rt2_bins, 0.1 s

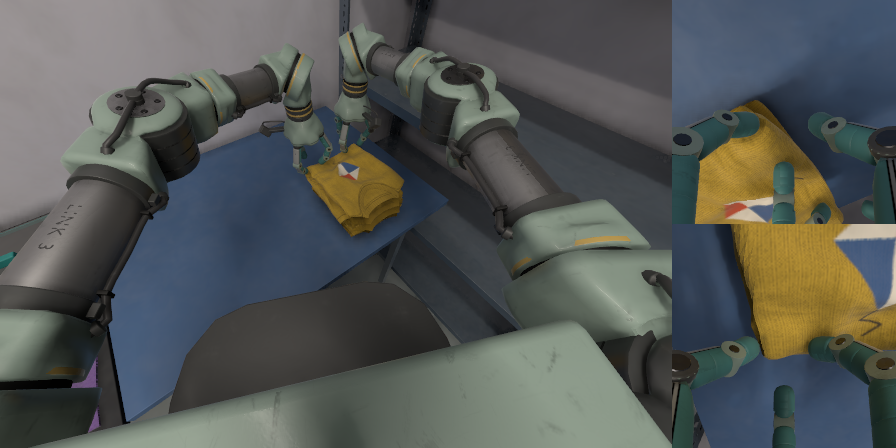R 692 -178 101, 6 3 -100, 9 100 3, 44, tips 0 -30 146, 26 15 146, -26 15 147. L 633 -52 100, 10 -7 -99, 91 42 6, 44, tips 0 30 147, 26 -15 147, -26 -15 147. Base. Head -12 54. Camera 99 -16 551, 56 -12 -82, -20 -98 0

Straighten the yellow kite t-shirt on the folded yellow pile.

0 129 129 130 129 126 128 177 128 128 128 128 128 128 128 128 128 129 129 130 129 127 128 176 128 128 128 128 128 128 128 128 128 128 128 128 128 128
